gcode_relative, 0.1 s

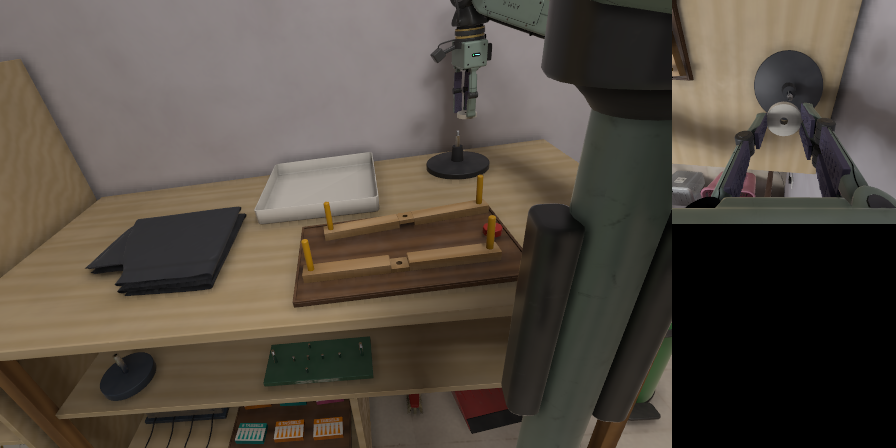R 853 110 160, -1 1 -100, 97 23 -1, 41. Base. Camera -95 243 417, 84 21 -51, 16 -98 -15

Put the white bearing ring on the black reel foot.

G91 G1 X1.3 Y-1.3 Z-2.1 A0.0 B0.0 C0.0 S31.4
